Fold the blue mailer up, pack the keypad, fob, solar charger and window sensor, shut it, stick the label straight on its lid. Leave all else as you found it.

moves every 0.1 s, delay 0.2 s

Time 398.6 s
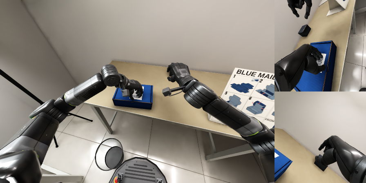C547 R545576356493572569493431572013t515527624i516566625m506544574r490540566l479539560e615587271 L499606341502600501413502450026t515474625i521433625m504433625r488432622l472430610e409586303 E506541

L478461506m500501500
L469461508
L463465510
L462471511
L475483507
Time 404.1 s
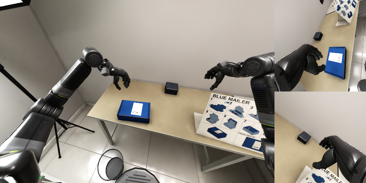C542 R609576359497599515517485597070t515504625i521589626m504589625r488588622l473591609e620585272 L481584359501600501413502450026t515473624i521432625m504433625r488432622l472430610e406578310 E506541

R545505488487506501500t500505500i500496500m500495500r500495500l500495500
R543507488486506501500t500509500i500496500m500495500r500495500l500496500
R542508488486505501500t500505500i500496500m500495500r500495500l500496500
R540510487487505501500t500503500i500495500m500495500r500495500l500495500
R537511487487505500500t500503500i500495500m500495500r500497500
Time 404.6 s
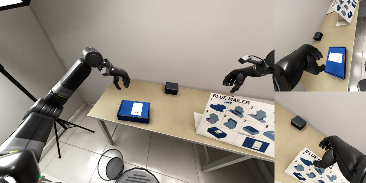C542 R633580352493599490527511596055t515512625i521582626m504582625r487580622l473582609e624576271 L481584359501600501413502450026t515473624i521432625m504433625r488432622l472430610e406578310 E506541

R524507491491504500500t500504500i500495500l500498500
Rt500504500i500497500
Rt500506499i500496499m500498499
Rt500502500i500499500m500499500
Ri500501500m500501500
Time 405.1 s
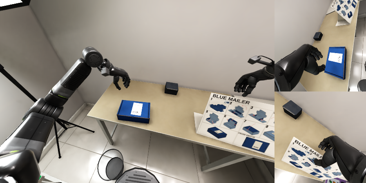C542 R647584347491596475532527591045t515516625i521576626m504576625r487577622l473578609e625570273 L481584359501600501413502450026t515473624i521432625m504433625r488432622l472430610e406578310 E506541

R499499499m500501500
R499503499t500501500i500499500m500499500r500497500l500497500
R499511499t500509499i500495500m500497500
R500518499t500504500i500496500m500497500r500497500l500497500
R500520498t500501500i500499500m500499500r500496500l500497500
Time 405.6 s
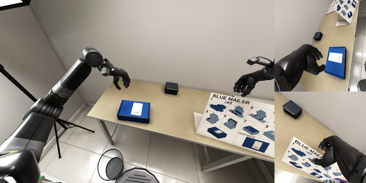C542 R647586348491596475532526591042t515519625i521575625m504575625r487575622l473577609e625571273 L481584359501600501413502450026t515473624i521432625m504433625r488432622l472430610e406578310 E506541

R499519498t500506499i500496500m500497500r500494500l500495500
R498515497t500503500m500496500r500497500l500497500
R498512496t500504500i500495500m500495500r500495500l500495500
R498511496t500502500i500495500m500495500r500496500l500496500
R498508497t500503500m500495500
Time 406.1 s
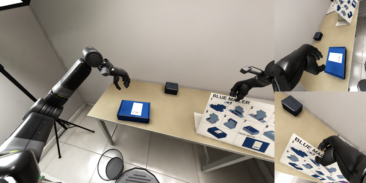C542 R647596347491596475532526591028t515526624i521569625m504570625r487569622l472571609e625576270 L481584359501600501413502450026t515473624i521432625m504433625r488432622l472430610e406578310 E506541

R498504498t500504499i500497499m500499499 L499499499
Rt500499500i500499500m500499500
Rt500502500i500498500m500499500
Rt501508498i500495499m500497500r500497500l500497500
Rt500502500i500498500m500497500
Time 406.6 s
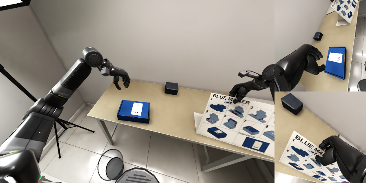C542 R646600346491597475532526591021t515529624i521564625m504566625r487565622l472568609e626579267 L481584359501600501413502450026t515473624i521432625m504433625r488432622l472430610e406578310 E506541

Rt500503500i500498500m500499500
Rt499496502i500502501
Rt500501500i500499500m500499500
Rt501511497i500494498m500496499
Rt500503500i500498500m500497500r500498500l500497500
Rt500502500i500499500m500501500
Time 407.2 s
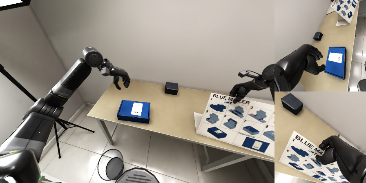C542 R646600346491596475532526591015t515532624i521561625m504563625r487562622l472565609e626579267 L481584359501600501413502450026t515473624i521432625m504433625r488432622l472430610e406578310 E506541

Rt500508498i500496499m500499500
Rt502518492i500490496m500495498
Rt499496502i500501501m500500501r500499500l500499500
Rt499492502i500503501m500500501r500497500l500497500
Rt500501500i500498499m500501500r500495500l500496500
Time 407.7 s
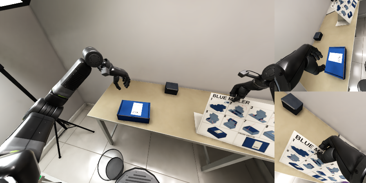C542 R646600346491596475532526591000t516543621i521557624m504558624r487560622l472562609e626579268 L481584359501600501413502450026t515473624i521432625m504433625r488432622l472430610e406578310 E506541

Rt502516494i499491497m500496498r500498500l500499500
Rt503523491i499488496m500494498l501499500
Rr501496498l501498499
R499498499t502517493i500489496
Ri500488495m500496498
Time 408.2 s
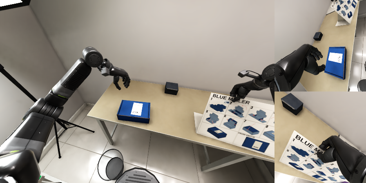C542 R646600346491596475532526591000t516543622i520556625m504557624r487558622l472560609e626579267 L481584359501600501413502450026t515473624i521432625m504433625r488432622l472430610e406578310 E506541

Ri499488495m500496498
Rt502518492
Rr500497499
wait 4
R499497499
hold
hold
R494498500t502518492i500487495l500499500
R489498502
R484498503500499499500
R481498504500498499500
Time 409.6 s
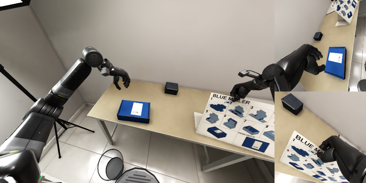C542 R646600346491596475532526591000t516543622i520556624m504556624r488557621l472559609e625579268 L481584359501600501413502450026t515473624i521432625m504433625r488432622l472430610e406578310 E506541

R478498505500498500500
R477498505500498500500
R475498505500498500500
R474498505500498500500
R473497506501497500500
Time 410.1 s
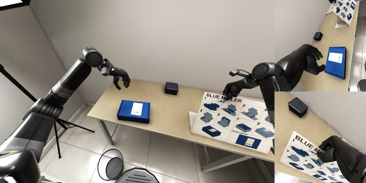C542 R636600349492596475529526592000t515543622i520555625m504556624r488557622l472559609e623581270 L481584359501600501413502450026t515473624i521432625m504433625r488432622l472430610e406578310 E506541

R472497507501497500500
R473498506500498499500
R473498506500498499500
R474498505500497500500
R476498505
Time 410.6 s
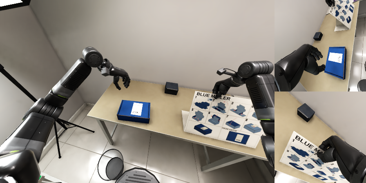C542 R622599353493597475524526593000t515543622i520555625m504556624r488557622l472559609e620583274 L481584359501600501413502450026t515473624i521432625m504433625r488432622l472430610e406578310 E506541

R478498505500498500500
R481498504500498500500
R484498503
R488498502500499500500t502518492m501496498l500497500
R492498501
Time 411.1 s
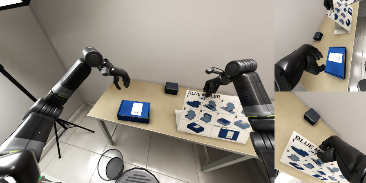C542 R610599356494596474520526594000t515543622i520555625m504556624r488557622l472559609e616585278 L481584359501600501413502450026t515473624i521432625m504433625r488432622l472430610e406578310 E506541

hold
Rl500496499
hold
Rt501514494i500491496m500497499r500498499l500497499
Rt500505498i500497499m500499500r500499500l501500500
Rt500499500i500501500m500501500r500501500l500501500
Rt500499500i500501500m500502500r500502500l500502500
Rt500499500i500502500m500502500r500502500l500502500
Rt500498500i500502500m500503500r500503500l500503500
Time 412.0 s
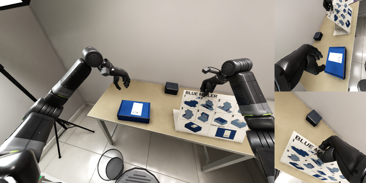C542 R607599357494596474519527595000t515542623i521556625m505557624r487557622l472559610e615585279 L481584359501600501413502450026t515473624i521432625m504433625r488432622l472430610e406578310 E506541

Rt500493500i500506500m500506500r500507500l500507500
Rt500485501i500513500m500512501r500510500l501509500
Rt500484501i500517499m500513501r500510500l501510500
Rt500487501i500510500m500509501r500508500l500509499
Ri500503500m500503500r500505500l500506499
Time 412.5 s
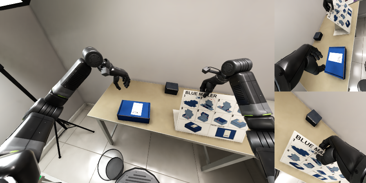C542 R607599357495596474519527595021t515531623i521567625m505567625r487567622l472568610e615585279 L481584359501600501413502450026t515473624i521432625m504433625r488432622l472430610e406578310 E506541

Ri500498501
hold
hold
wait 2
R500490501t500497500i500503500m499503500r500503500l500503500 L497498499t500504500i500497500m500497500r500497500l501497500
R500482503l500502500 L494497499m500496500
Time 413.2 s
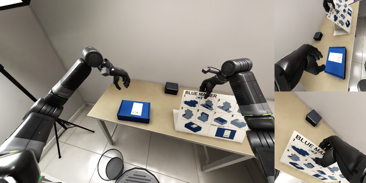C542 R607599357495596474519527595036t515521624i521572625m505573625r487573622l473576609e615585279 L481584359501600501413502450026t515473624i521432625m504433625r488432622l472430610e406578310 E506541

R500479503t500494500i500506500m500505500r500505500l500505500 L493497499t500506500i500495500m500494500r500495500l500495500
R499479503501500499500t500497500i500502500m500502500r500502500l500502500 L493498499t500503500i500497500m500497500r500497500l500497500
R497479501503500499500t500494500i500506500m500505500r500506500l500506500e502489503 L493498499t500506500i500495500m500495500r500494500l500494500
R494480498505499499500t500498500i500502500m500502500r500502500l500502500e504493499 L493497499t500503501i500497500m500498500r500497500l500497500
R491480494508499499500t500493500i500506500m500507500r500507500l500504500e504500496 L494497499t500506501i500494500m500494500r500494500l500494500
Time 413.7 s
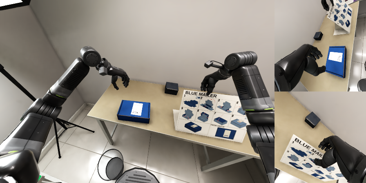C542 R607591359495597475519526595046t515516624i521577626m504577625r487578622l473580609e614580283 L478583359501600501413502450037t515479624i521427625m504427625r488427622l472425610e405578309 E506541

R488480492509498499500t500498500i500502500m500502500r500502500l500501500 L494497499t500502500i500498500m500498500r500498500l500498500
R487480492510498498500t500493500i500507500m500507500r500507500l500507500 L494497500t500506500i500494500m500493500r500494500l500494500
R487481492510498498500t500498500i500502500m500502500r500501500l500502500 L493497500t500502500i500499500m500498500r500499500l500499500
R486483492509498499500t500493500i500506500m500507500r500506500l500503500 L493497499t500507500i500494500m500494500r500494500l500494500
R485483492510498499500t500498500i500502500m500502500r500502500l500501500 L494497499t500502500i500498500m500499500r500498500l500499499
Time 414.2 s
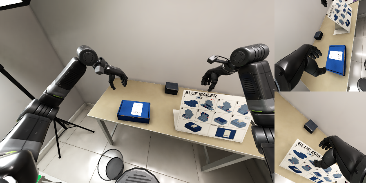C542 R603581357498599489517511598058t515511624i521583626m504583625r487584622l473586609e616580281 L475582359501600501413502450048t515485624i521421625m504421625r488421622l472418610e403577308 E506541

R481486493510498499500t500493500i500507500m500507500r500507500l500507498 L494498499t500507500i500493500m500493500r500493500l500494499
R478490493511497499500t500498500i500502500m500502500r500502500l500503499 L494497499t500502500i500498500m500498500r500498500l500499499
R476492494511497499500t500493500i500507500m500507500r500507500l500506498 L494497499t500507500i500493500m500493500r500493500l500494499
R476492493511497499500t500497500i500502500m500502500r500502500l500502499 L494497500t500502500i500498500m500498500r500498500l500498500
R475491493511496499500t500493500i500507500m500507500r500507500l500506497 L494498500t500507500i500493500m500493500r500493500l500494498
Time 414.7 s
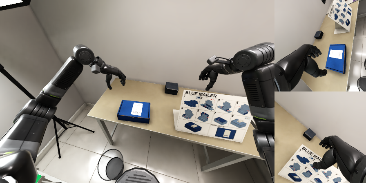C542 R594574354501600508513492599073t515503624i521591626m504591625r487591622l473593608e617583278 L472581359501600501413502450063t515492625i521414625m504414625r488414622l472412609e401577307 E506541

R475492494511496499500t500497500i500502500m500502500r500503500l499503499 L493497499t500503500i500498500m500497500r500498500l500498499
R476492494511497499500t500493500i500507500m500507500r500508500l499507497 L493497499t500508500i500493500m500493500r500493500l500494497
R478493494510497500500i500505500m500506500l499507497 L494497499t500507500i500493500m500493500r500493500l500493497
R486495495506498500500t500496500
Ll499495498
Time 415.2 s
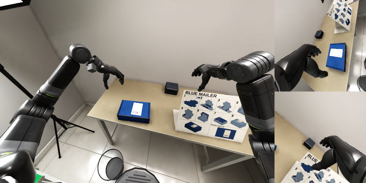C542 R580570352502596529507471595087t515496624i521598626m504597625r487598622l472597606e616588277 L469580360501600501413502450076t515499625i521408626m503408625r487407622l473409609e399576306 E506541

hold
hold
hold
hold
R501499499
